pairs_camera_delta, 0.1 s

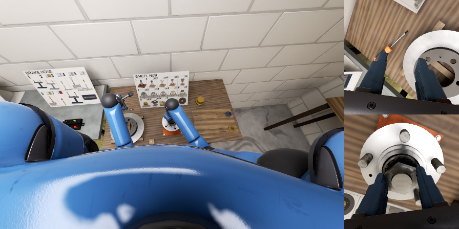R -1 37 827, 0 39 92, -78 57 -24, 45. L -318 -64 760, -12 0 99, 42 91 6, 44. Base. Camera 917, 0 -40 -92

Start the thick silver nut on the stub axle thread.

R: position x=+0 y=-1 z=+2 rotation rx=-0.5 ry=+10.8 rz=+24.7 grip=-10 | L: position x=+0 y=-1 z=+1 rotation rx=-0.1 ry=+0.0 rz=+0.0 | base forward=+0 left=+0 turn_left=+0.0
